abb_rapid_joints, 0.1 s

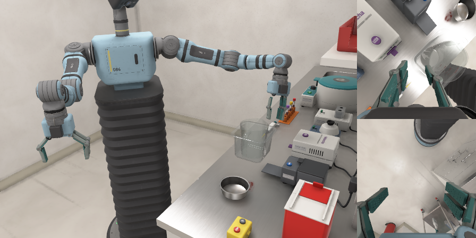R joints 70 0 45 0 -115 0, 553 -211 216, 0 0 -100, 0 100 0, 120. L joints 26 71 51 74 -95 -34, 331 614 173, 21 -16 -96, 0 -99 17, 42. Torso joints 487. Camera 1411 38 708, -90 13 -42, 16 99 -5
T_ROB_R: MoveAbsJ [69.9,0.0,45.2,0.0,-115.1,0.0], vmax, fine, tool0;
T_ROB_R: g_MoveTo 119.9;
T_ROB_L: MoveAbsJ [26.1,71.0,51.2,74.1,-94.9,-34.1], vmax, fine, tool0;
T_ROB_L: g_MoveTo 41.9;
Set_torso [486.9];

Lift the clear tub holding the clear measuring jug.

T_ROB_R: MoveAbsJ [70.0,0.0,45.0,-0.1,-115.0,0.0], vmax, fine, tool0;
T_ROB_L: MoveAbsJ [24.5,69.1,50.0,73.5,-91.8,-35.3], vmax, fine, tool0;
T_ROB_L: g_MoveTo 36.0;
